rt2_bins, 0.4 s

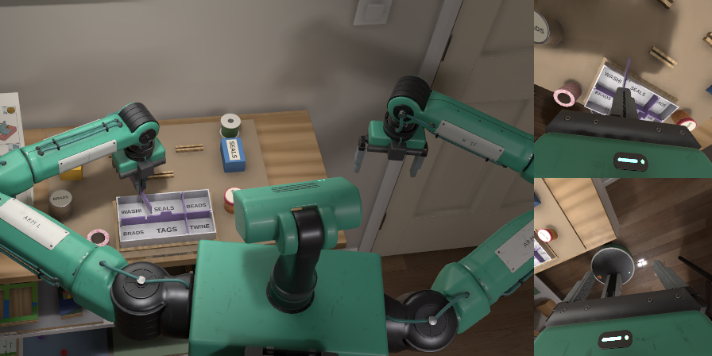R 452 -217 304, 0 0 -100, 0 -100 0, 110. L 509 315 103, 0 1 -100, 53 -85 -1, 2. Base. Camera -623 136 1570, 63 -6 -78, 3 -99 10

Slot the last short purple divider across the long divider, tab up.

0 128 128 128 128 128 128 0 100 116 126 127 129 72 255 128 128 128
